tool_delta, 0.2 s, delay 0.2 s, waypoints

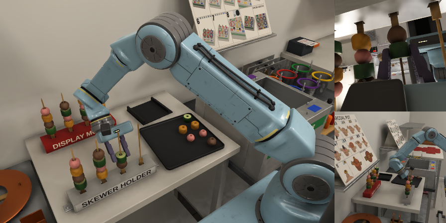R -148 564 575, 37 76 -53, 82 -1 57, 31. Base. Camera 669, 0 57 82, 100 0 0

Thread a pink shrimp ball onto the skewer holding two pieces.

R500500500500500500511
